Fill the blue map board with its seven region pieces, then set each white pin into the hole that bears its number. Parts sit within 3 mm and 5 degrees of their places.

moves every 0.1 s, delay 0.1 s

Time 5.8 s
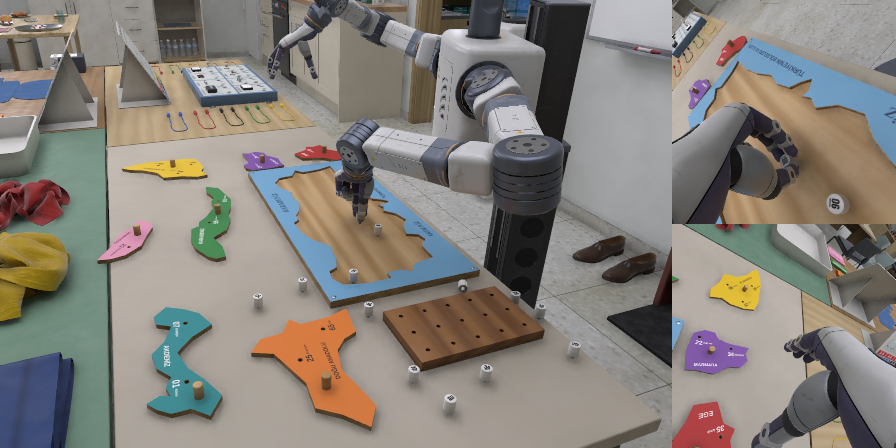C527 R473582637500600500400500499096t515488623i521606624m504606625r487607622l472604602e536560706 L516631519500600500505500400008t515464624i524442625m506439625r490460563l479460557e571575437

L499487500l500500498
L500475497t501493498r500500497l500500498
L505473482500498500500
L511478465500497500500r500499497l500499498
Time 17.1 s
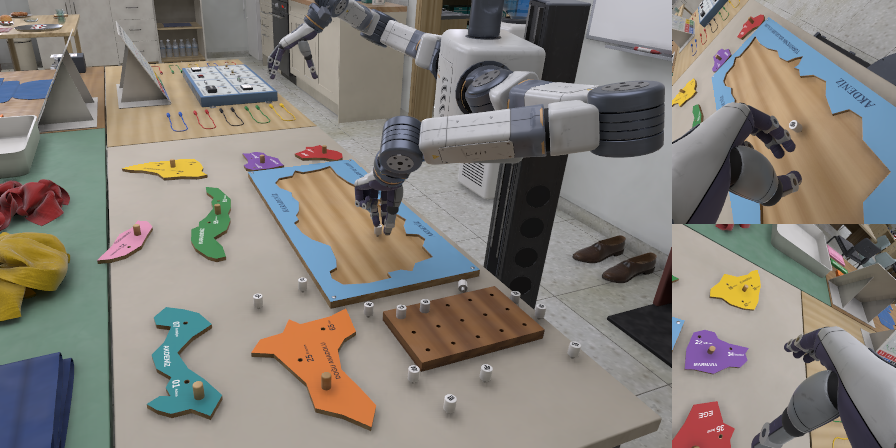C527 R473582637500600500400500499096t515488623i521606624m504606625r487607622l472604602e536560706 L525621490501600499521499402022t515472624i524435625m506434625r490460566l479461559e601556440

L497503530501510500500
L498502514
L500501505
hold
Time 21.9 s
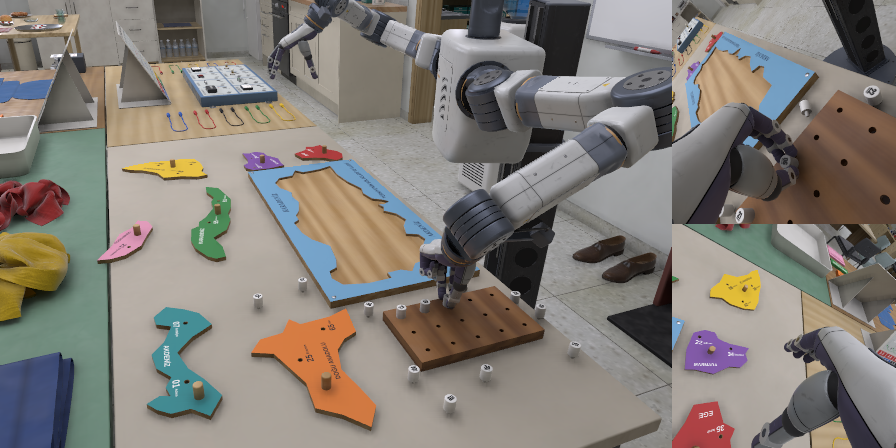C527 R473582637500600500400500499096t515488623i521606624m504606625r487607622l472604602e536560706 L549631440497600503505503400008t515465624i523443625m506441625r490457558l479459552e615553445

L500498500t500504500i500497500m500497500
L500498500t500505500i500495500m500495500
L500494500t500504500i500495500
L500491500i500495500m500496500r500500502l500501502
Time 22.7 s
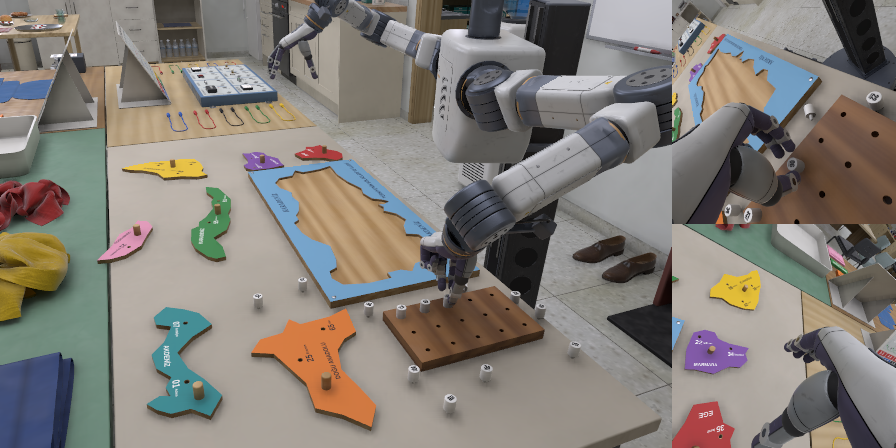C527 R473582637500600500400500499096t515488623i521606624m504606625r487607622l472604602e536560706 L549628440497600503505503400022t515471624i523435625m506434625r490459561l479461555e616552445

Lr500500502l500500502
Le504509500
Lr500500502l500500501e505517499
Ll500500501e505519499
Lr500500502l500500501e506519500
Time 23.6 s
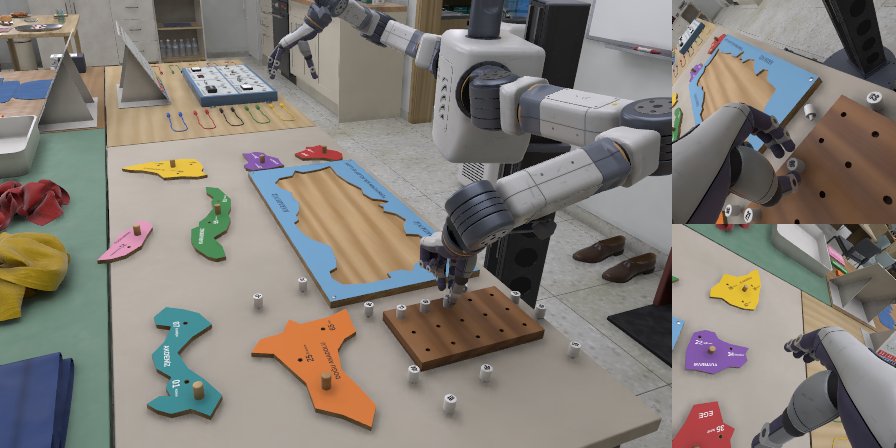C527 R473582637500600500400500499096t515488623i521606624m504606625r487607622l472604602e536560706 L549628440497600503505503400022t515472624i523435625m506434625r490459565l479461559e619564445

hold
hold
hold
L495488498500496500500i500499500
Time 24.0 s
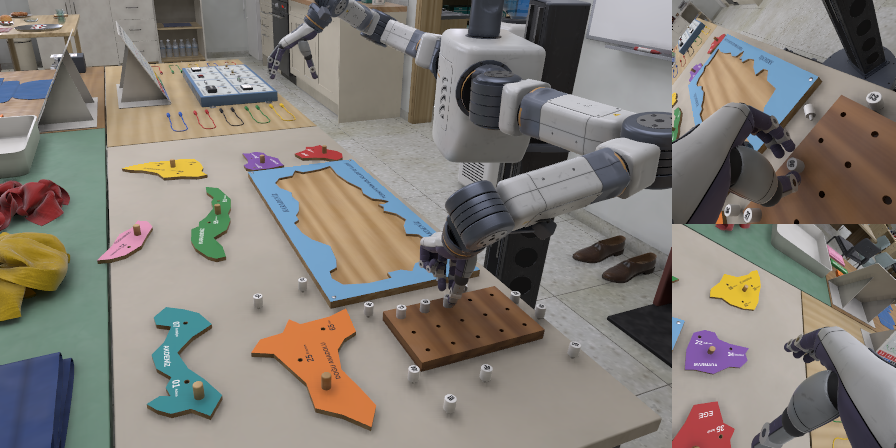C527 R473582637500600500400500499096t515488623i521606624m504606625r487607622l472604602e536559706 L549628440497600503505503400022t515472624i523435625m506434625r490460566l479461559e620568446

L489478494500491500500t501496500i500501500m500502500r500500499
L479483488500482499500t501500500i500499500m500499500r499500500
L470494484500474499500t501496500i500502500m500502500r500500499
L464499481500470500500t500502500i500500501m500500501r500500501
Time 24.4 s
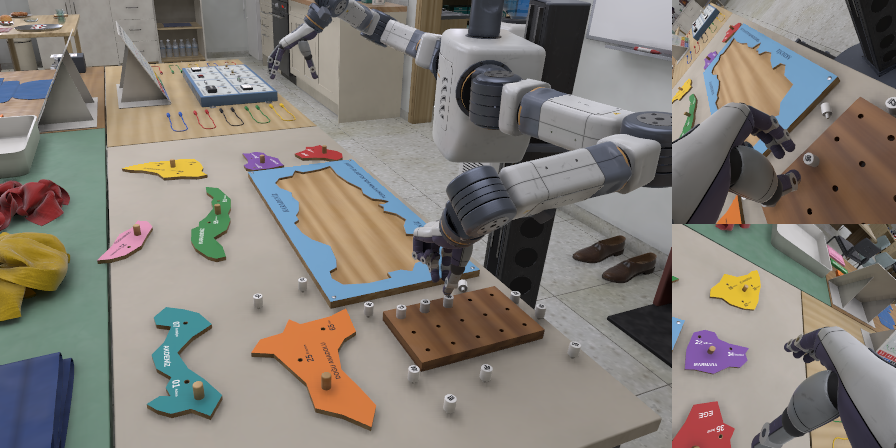C527 R473582637500600500400500499096t515488623i521606624m504606625r487607622l472604602e536559706 L544622437497600502519503402020t515470624i523435625m506435625r490460566l479461559e619568445

L463500480500469500500
L464500480500469500500
L464500480499469500500m500500499
L464500480499469500500i500500499m500500499
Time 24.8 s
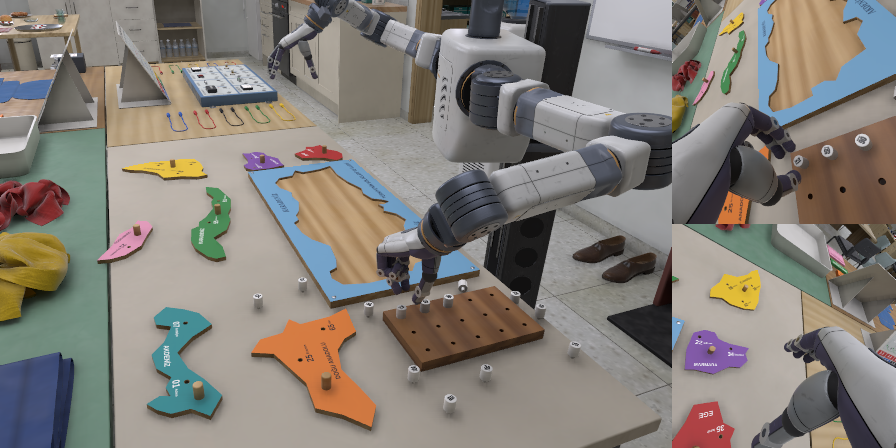C527 R473582637500600500400500499096t515488623i521606624m504606625r487607622l472604602e536559706 L529621429498600501560503420021t515471624i523435626m506435626r490460567l479461559e613568443

L464501480499470500500
L464501480499470500500
L463500480499469500500
L464500480500469500500
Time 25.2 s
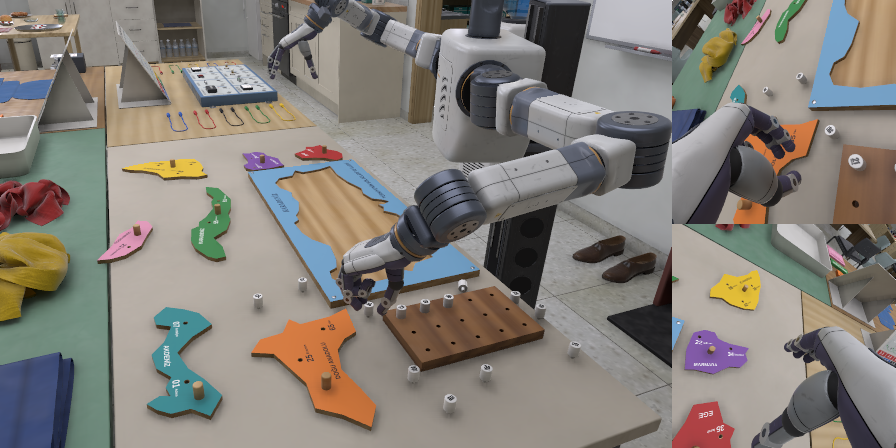C527 R473582637500600500400500499096t515488623i521606624m504606625r487607622l472604602e536559706 L513622421499600500589501455022t515471624i523435625m506435625r490460567l479461559e607566440

L463500480500469500500e481501495
L463500480499469500500
L463500480499469500500
L463501480499468500500
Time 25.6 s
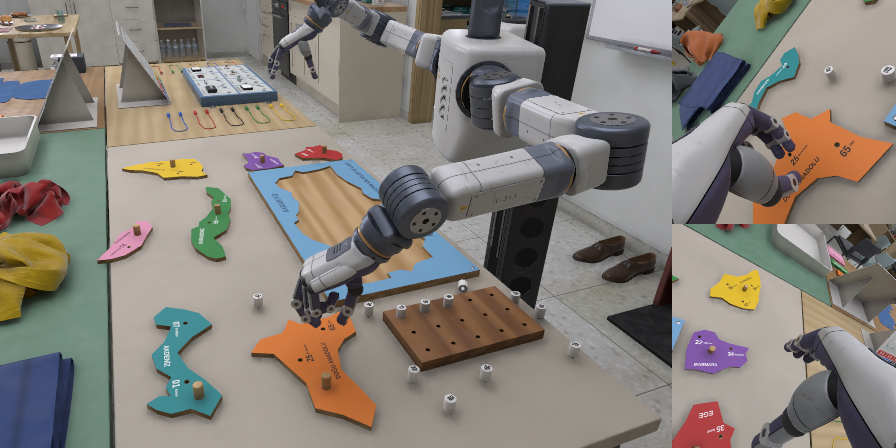C527 R473582637500600500400500499096t515488623i521606624m504606625r487607622l472604602e536560706 L497621412499600500600501499022t515471624i523435625m506435625r490460567l479461559e598566438

L463501480499469500500r500500499
L463500480499469500500
L464500480499469500500
L464500479499469500500
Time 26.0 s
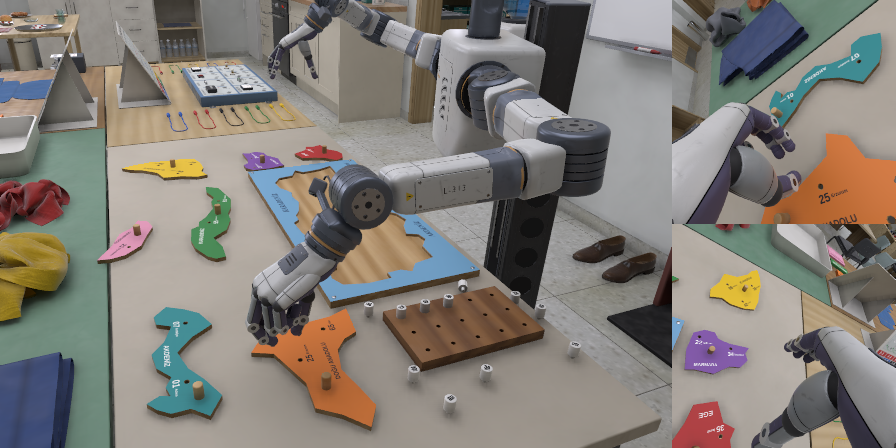C527 R473582637500600500400500499096t515488623i521606624m504606625r487607622l472604602e536560706 L481622404500600500590500544022t515471624i523435625m506435625r490460566l479461559e583569436

L463500479499469500500
L463501480499469499500
L464502481499470499500
L470505484499475500500
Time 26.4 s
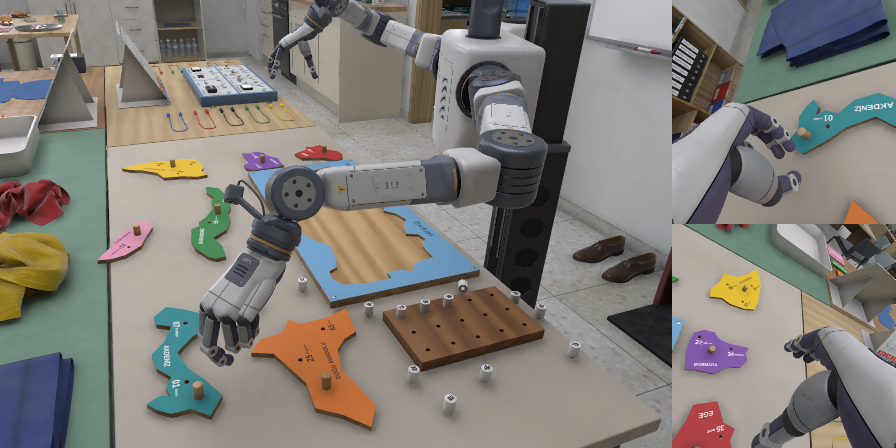C527 R473582637500600500400500499096t515488623i521606624m504606625r487607622l472604602e536560706 L465622395500600501561499579022t515471624i523435625m506435625r490460566l479461559e560574439

L478507488499481500500
L489505493499489500500
hold
hold
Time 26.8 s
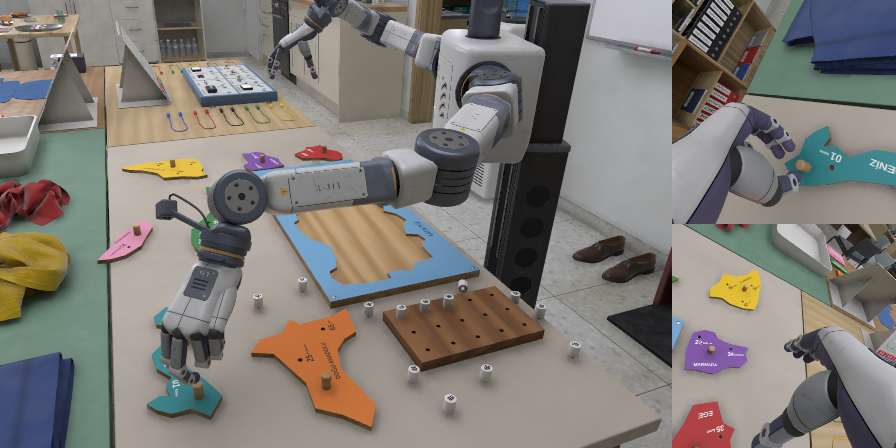C527 R472582637500600500400500499096t515488623i521606624m504606625r487607622l472604602e536560706 L455624391500600501537499593022t515471624i523435625m506435625r490460566l479461559e542576447

hold
hold
hold
L500512500e499501500
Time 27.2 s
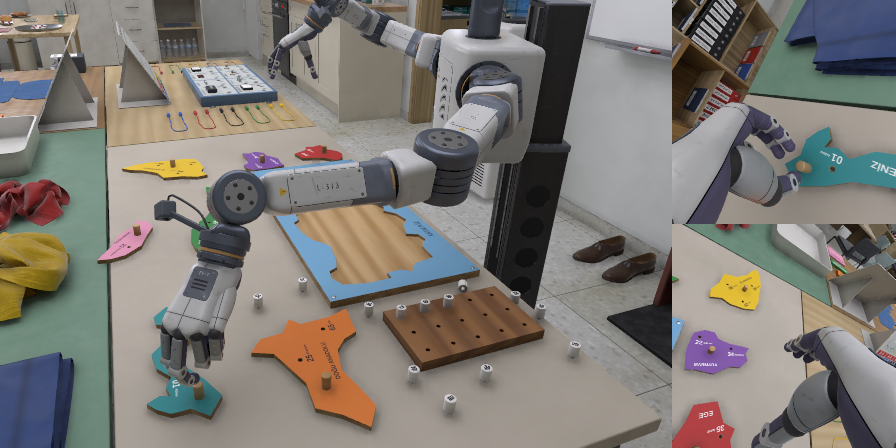C527 R473582637500600500400500499096t515488623i521606624m504606625r487607622l472604602e536560706 L456624390500600500536500593022t515471624i523435625m506435625r490460566l479461559e542576447

L500523499499500499500t500496500i500504500m500504500e498505502
L499525499e497508503
L499521500m500504500e498506502
L500512501t500497500i500504500m500505500
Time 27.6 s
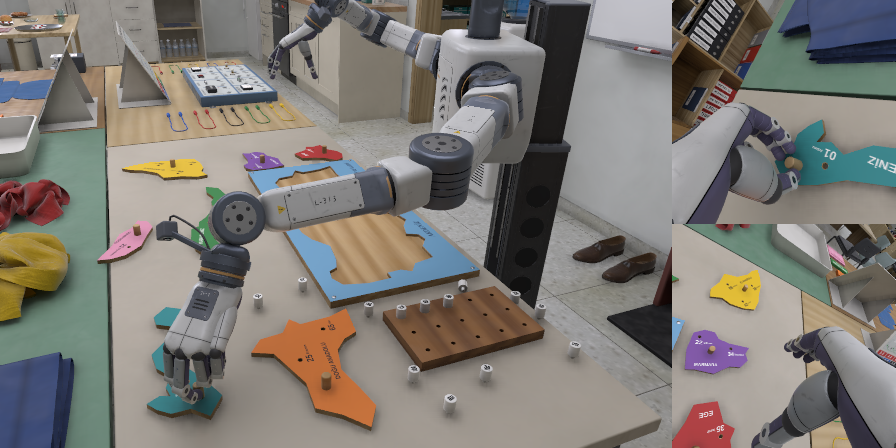C527 R473582637500600500400500499096t515488623i521606624m504606625r487607622l472604602e536560706 L456632390501600500536500593015t515468624i523438625m506438625r490460566l479461559e541578447

Lt500497500i500504500
L500500500i500504500m500504500
Lt500497500i500504500
Lt500498500i500501500
Lt501492497i499503499m500503498r500499498l500500499
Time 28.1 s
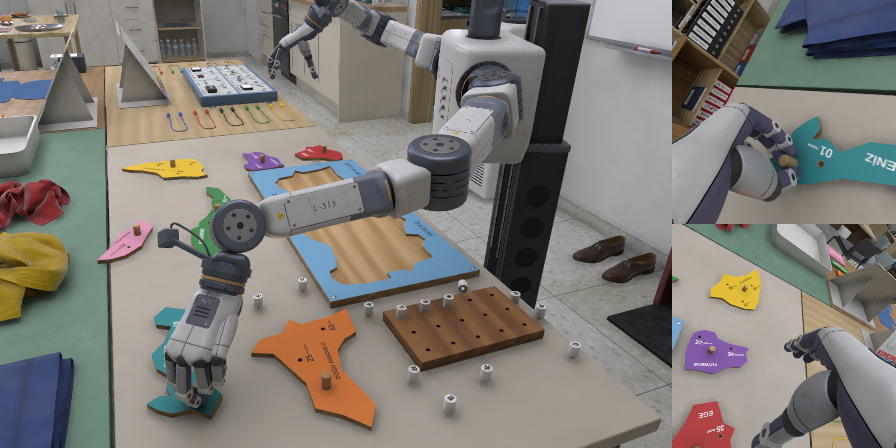C527 R473582637500600500400500499096t515488623i521606624m504606625r487607622l472604602e536560706 L456634390501600499536500593009t515466624i524443625m506443625r490460566l479461559e540579447

L500498500t502485495i499505498m500506497r500500497l501500497
L500487500t502484494i499507497m500507496
L500473500i499508497m499507497r500500497
L500463500m499508497r500500497l500500498
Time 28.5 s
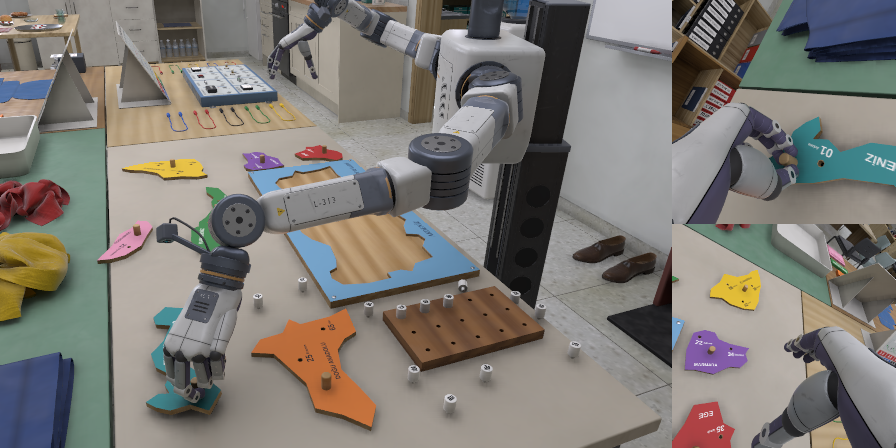C527 R473582637500600500400500499096t515488623i521606624m504606625r487607622l472604602e536560706 L455631390501600500536500593006t516464624i524443625m507444624r490460563l479461557e541578447

L500458500m499507497l500500498
L500456500t501486495r500500497l500500498
L500457500l500499498
L500462500
